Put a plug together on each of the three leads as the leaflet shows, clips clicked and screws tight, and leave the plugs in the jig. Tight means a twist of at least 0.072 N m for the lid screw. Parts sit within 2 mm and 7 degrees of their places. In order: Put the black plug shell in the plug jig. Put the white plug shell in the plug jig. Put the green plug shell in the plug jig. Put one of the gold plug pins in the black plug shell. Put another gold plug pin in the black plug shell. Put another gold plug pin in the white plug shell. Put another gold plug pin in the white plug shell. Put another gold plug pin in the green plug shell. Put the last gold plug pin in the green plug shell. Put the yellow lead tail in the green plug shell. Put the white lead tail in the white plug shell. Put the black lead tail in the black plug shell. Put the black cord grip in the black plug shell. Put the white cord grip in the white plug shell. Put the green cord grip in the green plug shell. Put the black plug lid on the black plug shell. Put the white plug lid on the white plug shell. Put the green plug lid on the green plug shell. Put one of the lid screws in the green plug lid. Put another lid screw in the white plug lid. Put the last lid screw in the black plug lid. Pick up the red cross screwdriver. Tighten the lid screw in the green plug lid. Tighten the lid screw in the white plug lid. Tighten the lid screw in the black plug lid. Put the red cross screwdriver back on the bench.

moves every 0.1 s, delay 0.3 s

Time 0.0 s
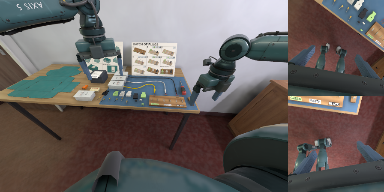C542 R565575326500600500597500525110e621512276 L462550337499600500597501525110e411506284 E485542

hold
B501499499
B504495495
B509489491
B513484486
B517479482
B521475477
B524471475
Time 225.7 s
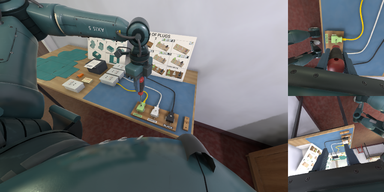C549 R622561295439575526460500408045e631541212 L496576331498600501558500581033e422513328 E523549

L503491498500487500500
L505495498500475500500
L508498497500463500500e508489499
L510499496500454500500
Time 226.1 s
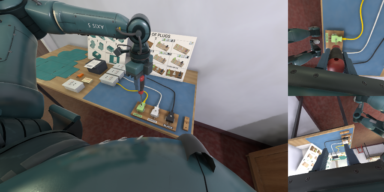C549 R622561295439575526460500408045e631541212 L496574330498600500554500584033e422512328 E523549

L511498495500449500500
L512499494499445500500
L513499495500445500500e513487498
L512498495500444500500e513485497
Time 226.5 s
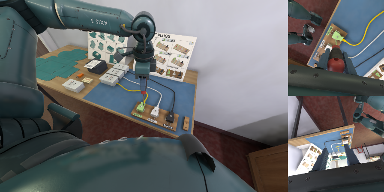C549 R622561295439575526460500408045e631541212 L500573329498600500499500600033e425509328 E523549

L512498495500445500500e512485496
L512499494499445500500e513486496
L513499495500444500500e513486495
L512498495500444500500e514485494
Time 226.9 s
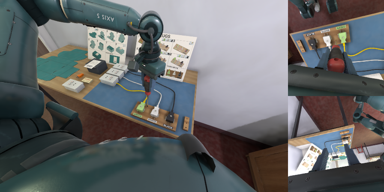C549 R622561295439575526460500408045e631541212 L505572327499600499427500568033e430504327 E523549

L512498495499445500500e514484493
L512498495499446500500
L511499495500452500500
L509499496500459500500
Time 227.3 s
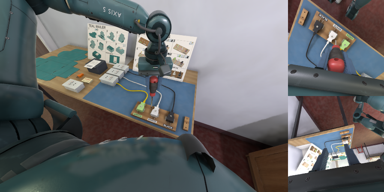C549 R622561295439575526460500408045e631541212 L510572324501600499400501494033e436498325 E523549

L506499497500470500500
L504500499500479500500
L502499500500489500500
hold
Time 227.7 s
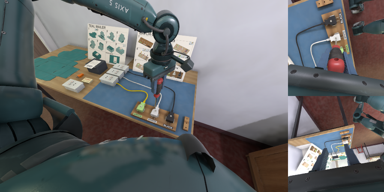C549 R622561295439575526460500408045e631541212 L514572323502600499425501434033e442492322 E523549

L500500499
hold
L500501500
L500504500
L500507500
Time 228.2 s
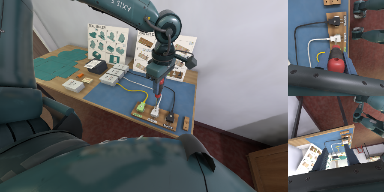C549 R622561295439575526460500408045e631541212 L515572322502600500435501424033e444490321 E523549

L500508500
L500507500
L500506500
L500505500500504500500
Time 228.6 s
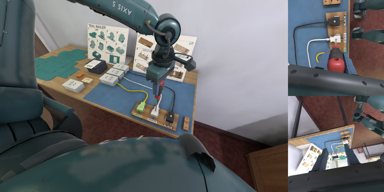C549 R622561295439575526460500408045e631541212 L515574322502600500435501424033e444490321 E523549

L500503500500522500500
L500503500500543500500
L500503501500553500500e496515510
L500503501500556500500
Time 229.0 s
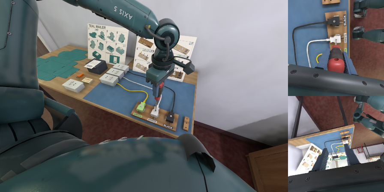C549 R622561295439575526460500408045e631541212 L515576322502600500430501428033e445491322 E523549

L500503501500557500500
L500503501500556499500
L500503501500556499500e497513507
L500503500501556499500
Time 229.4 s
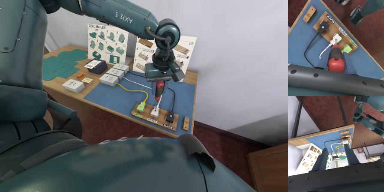C549 R622561295439575526460500408045e631541212 L515576322500600498400500496033e443497326 E523549

L500502500501557499500
L500502501500556500500
L500502501500555500500
L500502500500556499500e499508503
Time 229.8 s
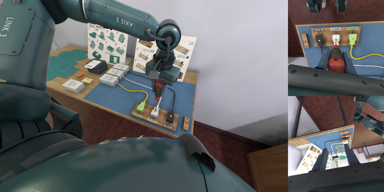C549 R622561295439575526460500408045e631541212 L515576322499600499429500571033e443503329 E523549

L500502500500556499500
L500502500500556500500
L500502500500556500500
L500502500500557499500
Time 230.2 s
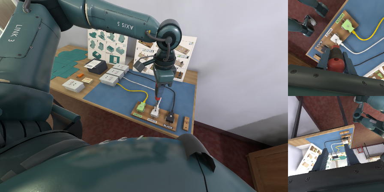C549 R622561295439575526460500408045e631541212 L515576322498600500503501600033e442507331 E523549

L500502500500557499500e497509503
L500502500500556500500
L500502500500556500500
L500502500500556500500
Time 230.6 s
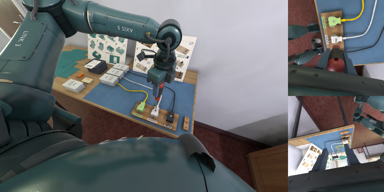C549 R622561295439575526460500408045e631541212 L515576322498600501575500566033e442512333 E523549

L500502500500556500500e498508502
L500502500500556500500
L500502500500556500500
L500502500500553500500e497507502
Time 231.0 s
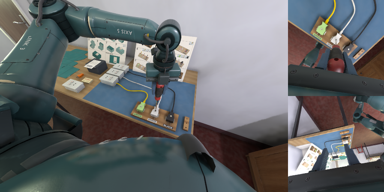C549 R622561295439575526460500408045e631541212 L515576322499600502600501491033e442516334 E523549

L500502501500533500500
L500502501500513500500
hold
hold
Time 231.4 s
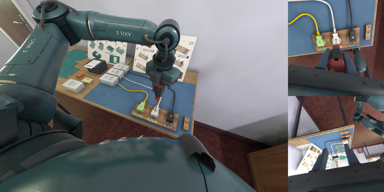C549 R622561295439575526460500408045e631541212 L515576322501600502565501424033e441518335 E523549

L500501500500495500500
L500500500500488500500
L500498500500481500500
L500497500500474500500
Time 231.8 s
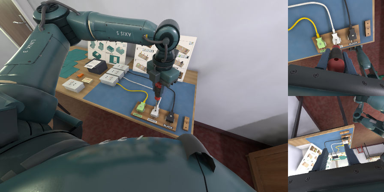C549 R622561295439575526460500408045e631541212 L516576322501600502562501422033e441519335 E523549

L500497500500461500500
L500499500500450500500e499491498
L500500500500445500500
L499500500500443500500
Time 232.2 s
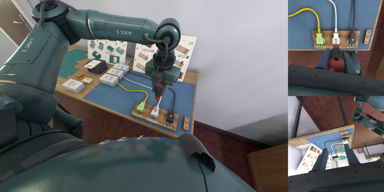C549 R622561295439575526460500408045e631541212 L515575322500600502584501446033e441518334 E523549

L500499500500443500500e500490497
L500499500499443500500
L500499500499443500500
L500500500500444500500e501489496
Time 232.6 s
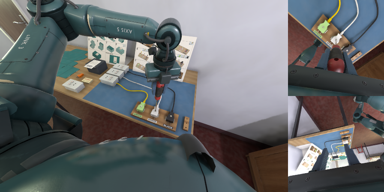C549 R622561295439575526460500408045e631541212 L515575322499600502597501525033e442515333 E523549

L500500500500444500500
L500500500500444500500
L500500500500442500500
L500500500500443500500e501487495
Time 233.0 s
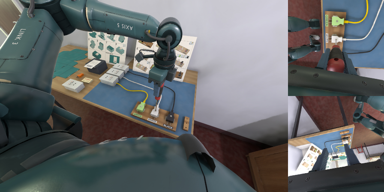C549 R622561295439575526460500408045e631541212 L515575322498600500547501588033e442510332 E523549

L500499500500444500500
L500499500500443500500
L500500500499443500500
L500500500499443500500e501486493
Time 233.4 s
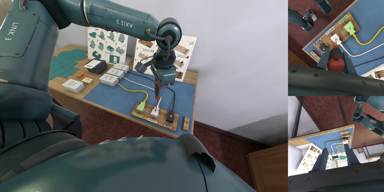C549 R622561295439575526460500408045e631541212 L515575322499600499465501594033e442506330 E523549

L500500500500443500500
L500499499500444501500
L500500499499444500500
L500500500499444500500e504484490
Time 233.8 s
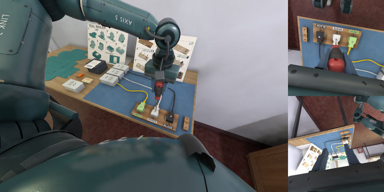C549 R622561295439575526460500408045e631541212 L515575322500600498407501537033e442501328 E523549

L500502500500443500500
L500503500500446500500
L500503500500466500500
L500502500500491500500
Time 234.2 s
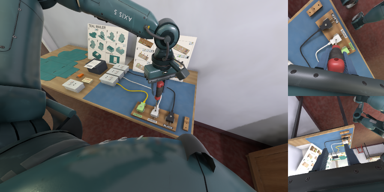C549 R622561295439575526460500408045e631541212 L515575322502600499410501456033e443495324 E523549

L500502500500521500500
L500502500500544500500
L500502501500555500500
L500502501500557500500
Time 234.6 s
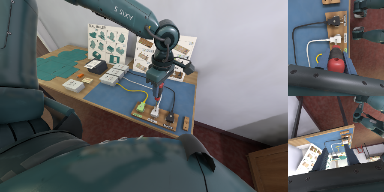C549 R622561295439575526460500408045e631541212 L515576322502600500431501427033e445491322 E523549

L500502501500556500500e497514508
L500502501500557499500
L500502501500556499500
L500502500501557499500
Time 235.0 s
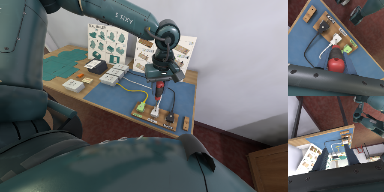C549 R622561295439575526460500408045e631541212 L515576322500600499400500496033e444497326 E523549

L500502500501557499500
L500502501500557499500e499511505
L500502501500557500500
L500502501500556500500
